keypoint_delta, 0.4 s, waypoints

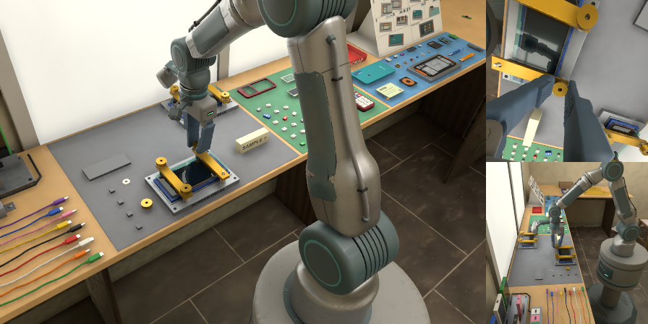R -77 700 814, 0 100 0, -67 0 74, 23. Base. Camera 760, 4 68 73, 100 -6 0

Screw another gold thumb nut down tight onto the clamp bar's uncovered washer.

R508500503466501500537501501 B500500500
